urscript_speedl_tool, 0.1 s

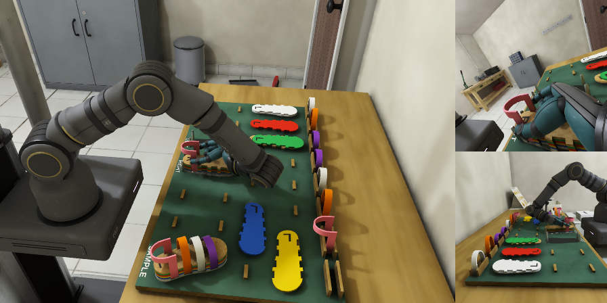R -76 587 751, -94 33 10, 11 0 99, 27, tips 12 11 105, 12 66 106, 5 36 61. Base. Camera 650, 1 61 79, 100 -1 0

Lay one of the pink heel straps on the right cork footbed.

speedl(in_tool([0.000, 0.000, 0.000, 0.00, 0.00, 0.00]), a=5)
rq_move(177)
set_thumb([0.000, 0.000, 0.000])
set_index([0.000, 0.000, 0.000])
set_middle([0.000, 0.000, 0.000])
set_base([0.000, 0.000, 0.00])
